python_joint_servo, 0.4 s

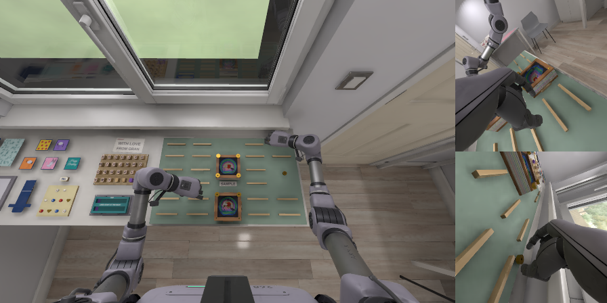R joints 20 18 56 -108 63 52, 584 -241 48, 55 7 -83, 3 99 11, 19, tips 15 23 124, 23 70 126, 5 43 74, -11 40 66, -27 37 59. L joints -8 18 111 -122 102 95, 285 148 108, -1 -4 -100, 18 98 -4, 26, tips 15 -18 125, 23 -74 126, 5 -44 74, -11 -40 66, -27 -38 60. Torso joints 667. Base. Head 0 69. Camera 216 0 814, 36 0 -93, 0 -100 0
right.servo_j([0.350, 0.321, 0.977, -1.879, 1.102, 0.901])
right.gripper.move(0.019)
right.move_thumb(0.015, 0.023, 0.124)
right.move_index(0.023, 0.070, 0.126)
right.move_middle(0.005, 0.043, 0.074)
right.move_ring(-0.011, 0.040, 0.066)
right.move_little(-0.027, 0.037, 0.059)
left.servo_j([-0.131, 0.309, 1.939, -2.124, 1.783, 1.661])
left.gripper.move(0.026)
left.move_thumb(0.015, -0.018, 0.125)
left.move_index(0.023, -0.074, 0.126)
left.move_middle(0.005, -0.044, 0.074)
left.move_ring(-0.011, -0.040, 0.066)
left.move_little(-0.027, -0.038, 0.060)
torso.move(0.667)
base.move(0.000, 0.000, 0.000)
head.move(0.002, 1.198)

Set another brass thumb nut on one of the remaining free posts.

right.servo_j([0.356, 0.318, 0.961, -1.879, 1.096, 0.890])
right.move_middle(0.005, 0.044, 0.074)
right.move_ring(-0.012, 0.040, 0.065)
left.move_thumb(0.014, -0.018, 0.125)
left.move_middle(0.005, -0.044, 0.073)
left.move_ring(-0.011, -0.040, 0.065)
left.move_little(-0.027, -0.038, 0.059)
head.move(-0.001, 1.198)
